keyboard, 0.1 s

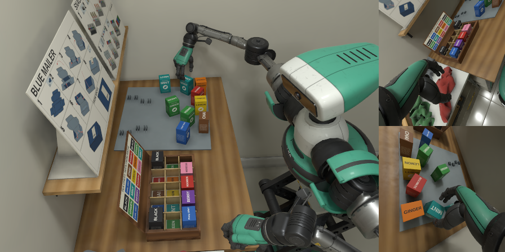R -21 903 1369, 9 99 12, -60 16 -78, 55, tips 14 12 125, 24 81 125, 6 82 125, -10 40 66, -22 39 59. L 137 783 410, 0 100 0, 85 0 -53, 60, tips 15 -9 125, 24 -84 126, 6 -84 125, -10 -40 66, -21 -39 59. Base. Camera 1026, -1 68 74, 100 1 0

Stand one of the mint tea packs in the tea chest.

R> a1 f7 w1 x1
